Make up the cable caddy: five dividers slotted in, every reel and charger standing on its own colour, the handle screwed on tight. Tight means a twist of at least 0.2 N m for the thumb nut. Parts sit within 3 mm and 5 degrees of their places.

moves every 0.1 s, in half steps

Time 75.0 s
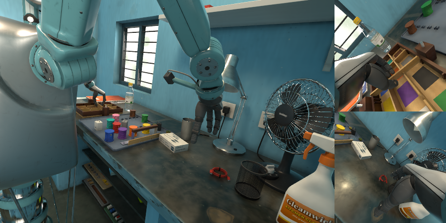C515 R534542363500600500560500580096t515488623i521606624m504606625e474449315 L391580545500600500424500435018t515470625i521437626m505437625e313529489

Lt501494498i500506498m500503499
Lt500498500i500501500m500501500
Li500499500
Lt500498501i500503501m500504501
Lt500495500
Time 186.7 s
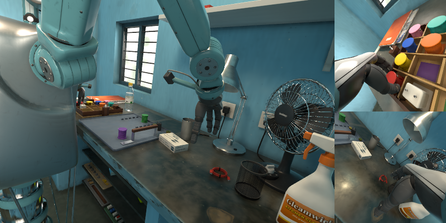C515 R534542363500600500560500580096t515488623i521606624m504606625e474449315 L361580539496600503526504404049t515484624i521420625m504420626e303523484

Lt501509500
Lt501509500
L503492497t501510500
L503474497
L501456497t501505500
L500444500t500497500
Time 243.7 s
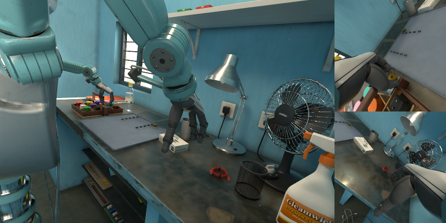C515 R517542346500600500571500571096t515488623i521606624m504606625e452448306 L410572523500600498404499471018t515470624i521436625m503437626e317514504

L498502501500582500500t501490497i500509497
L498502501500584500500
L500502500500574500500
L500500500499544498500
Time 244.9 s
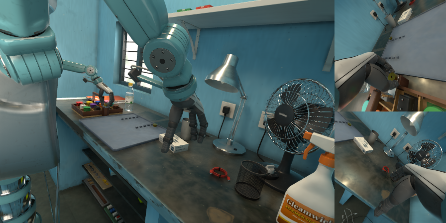C515 R517542346500600500571500571096t515488623i521606624m504606625e451448306 L410572523499600499401499490023t515472624i522434625m503435626e318514505

L500500500502420499500m500498500
L502500499502416499500i500499500
L502500499502412499500
L503500501502402499500
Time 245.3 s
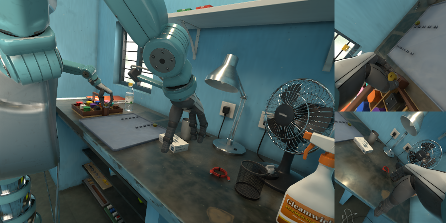C515 R517542346500600500571500571096t515488623i521606624m504606625e451448306 L410572522500600499425499434026t515474624i522433626m503433626e318515504

L503500503502392499500
L503500503502388499500
L503500501500390500500m500498500e598520514
L502498499501422502500
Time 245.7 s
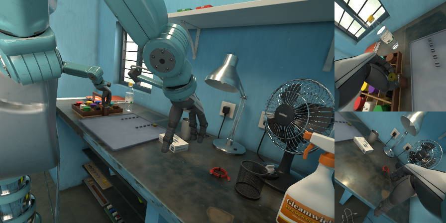C515 R517542346500600500571500571096t515488623i521606624m504606625e451448306 L411572523501600500493500400026t515474624i522433626m503433626e333520507

L500498500501466502500m500499499
hold
Lm501500500
hold
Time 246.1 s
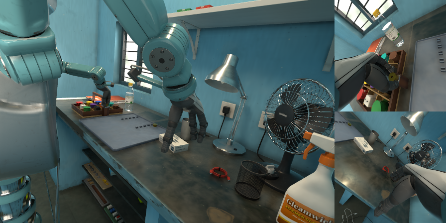C515 R517542346500600500571500571096t515488623i521606624m504606625e451449306 L410572523501600500500500400026t515474624i522433626m504432625e337520508

hold
L502500499
L502502499
hold
hold
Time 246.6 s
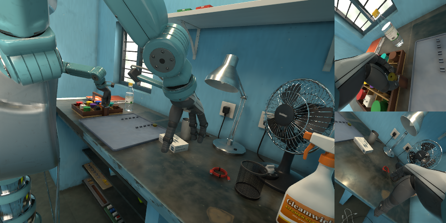C515 R517542346500600500571500571096t515488623i521606624m504606625e451449306 L411572523500600500500500400026t515474624i522433626m504432626e338520508

hold
Lt500496500i499505500m500505500
Lm500506500
L499498498i500502500
Lt500499500i500503499m500501499
Lt500494498i500506498m500502498
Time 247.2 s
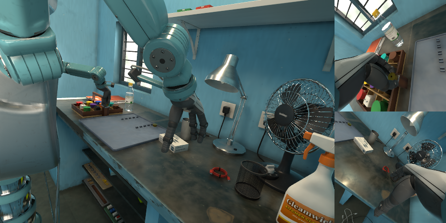C515 R517542346500600500571500571096t515488623i521606624m504606625e451449306 L411572523500600500500500400022t515472624i521435626m504435626e338520508

Lt501490497i499509497m500503498
L499500498500508500500t501490497i499509497
L499500498500528500500m500503499
L499500498500554500500
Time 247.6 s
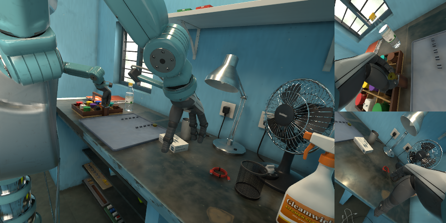C515 R517542346500600500571500571096t515488623i521606624m504606625e451449306 L411572523500600500486500401019t516470624i521435625m504436625e335520508

L499500498500582500500t500491498
L499500498500602500500
L499500498500608500500e426472484
L497500497500604500500
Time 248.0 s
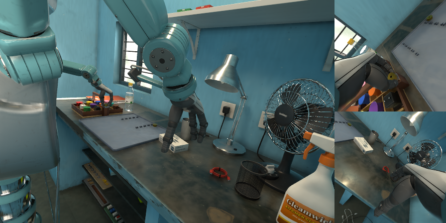C515 R517542346500600500571500571096t515488623i521606624m504606625e451449306 L410572522499600500424499435019t515470624i521435625m504436625e321516505

L497500499499594498500
L497500499497584499500
L498500501497580499500
L498500501500580500500
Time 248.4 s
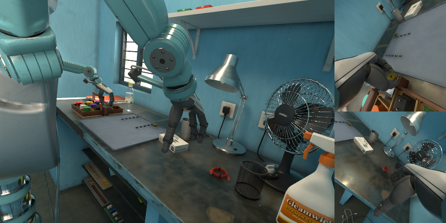C515 R517542346500600500571500571096t515488623i521606624m504606625e451448306 L410572522499600500400499491019t515470624i521435625m504436625e317514504

L498500501500582500500e531502511
L500500500499564498500
L500500500499532498500
hold
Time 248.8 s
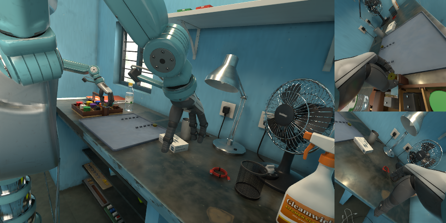C515 R517542346500600500571500571096t515488623i521606624m504606625e451449306 L410572523500600500404500527019t515470624i521435625m504436625e322515506

hold
hold
L500500500500480500500t500495499i500504499m500501500
L500500500500456500500t500499500i500499500m500500501
L500500500501438502500t500501500m500499500
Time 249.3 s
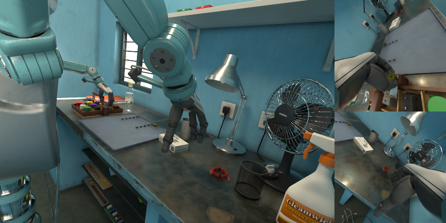C515 R517542346500600500571500571096t515488623i521606624m504606625e451449306 L410572523500600500401500512021t515471624i521435625m504436626e320514505

L499500498501426502500t501502500i500498500m500498500
L501500497500420500500m500499499
L502500499499416498500
L503500501501414497500
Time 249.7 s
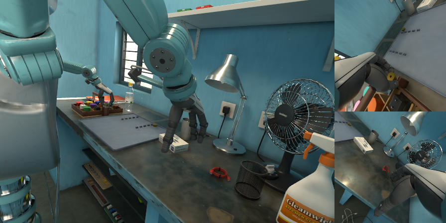C515 R517542346500600500571500571096t515488623i521606624m504606625e451449306 L410573522499600499410499457025t515473624i521433625m504433625e317513504

L503500501502406499500
L503500501500394500500
L503498503500388500500
L503498503502386499500e598520514
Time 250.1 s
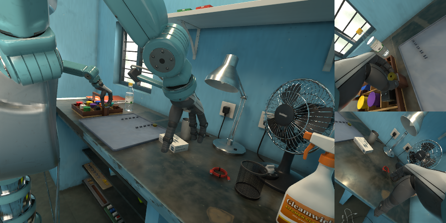C515 R517542346500600500571500571096t515488623i521606624m504606625e451449306 L410572522500600499462499407025t515473624i521433625m504433625e328517507

L503500501503414501500
L500500500501458502500m500499500
hold
Lt500501500
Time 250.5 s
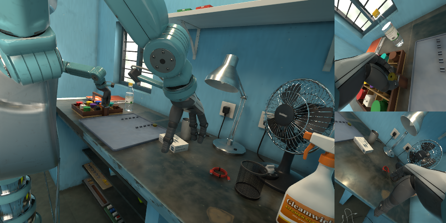C515 R517542346500600500571500571096t515488623i521606624m504606625e451448306 L410572523500600500501500400025t515473624i521433625m504433625e338519508

Lt499500500
L502500499t500496500i500505500m500504500
hold
Lt500496500i500502500m500504500
